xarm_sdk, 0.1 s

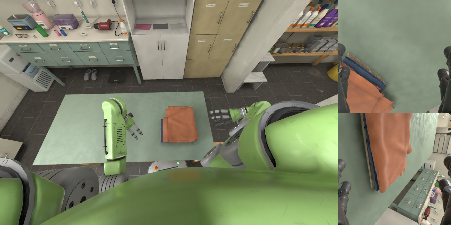R 330 -372 176, 15 83 -53, 10 52 85, 126, tips 18 -74 147, 18 74 146, -18 74 146, -18 -74 146. L 373 169 196, 0 1 -100, 83 56 0, 126, tips 18 75 147, 18 -74 147, -18 -74 147, -18 74 147. Base. Head -12 63. Camera 94 -14 867, 45 -9 -89, -20 -98 0
right.set_servo_cartesian([330.4, -372.3, 175.8, 122.1, -0.1, 169.5])
right.set_gripper_position(850)
right.move_thumb(18.2, -73.7, 146.7)
right.move_index(18.4, 74.1, 146.4)
right.move_middle(-18.4, 74.1, 146.4)
right.move_ring(-18.4, -74.3, 146.2)
left.set_servo_cartesian([373.0, 169.3, 196.0, 179.8, -0.3, 124.2])
left.set_gripper_position(850)
left.move_thumb(18.0, 74.6, 147.1)
left.move_index(18.4, -74.3, 147.0)
left.move_middle(-18.4, -74.5, 146.9)
left.move_ring(-18.4, 74.3, 146.8)
base.move(0.0, 0.0, 0.0)
head.move(-11.6, 62.9)

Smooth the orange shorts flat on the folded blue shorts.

right.set_servo_cartesian([332.1, -373.1, 177.1, 122.2, -0.1, 169.5])
right.move_thumb(18.9, -74.4, 146.6)
right.move_index(18.4, 74.0, 146.2)
right.move_middle(-18.4, 74.1, 146.2)
right.move_ring(-18.4, -74.2, 146.0)
left.set_servo_cartesian([373.5, 170.5, 196.6, 179.8, -0.3, 124.2])
left.move_thumb(18.0, 74.5, 147.1)
left.move_index(18.4, -74.3, 147.1)
left.move_middle(-18.4, -74.4, 147.0)
left.move_ring(-18.4, 74.2, 146.9)
base.move(0.0, -0.1, 0.0)
